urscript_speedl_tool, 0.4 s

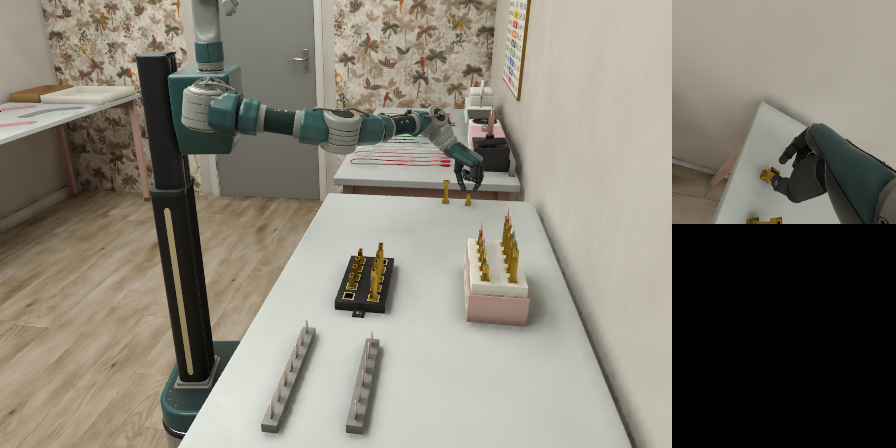R 376 522 1509, 7 100 -2, 92 -7 -39, 8, tips 15 30 125, 15 63 126, 6 43 74, -9 40 66, -22 39 59. Base. Camera 579, -1 39 92, 100 2 0

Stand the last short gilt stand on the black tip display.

speedl(in_tool([-0.002, -0.004, 0.037, -0.02, 0.00, 0.00]), a=5)
rq_move(255)
set_thumb([0.000, 0.013, 0.000])
set_index([0.003, -0.016, 0.001])
set_middle([0.000, 0.000, 0.000])
set_ring([0.000, 0.000, 0.000])
set_little([0.000, 0.000, 0.000])
set_base([0.000, 0.000, 0.000])
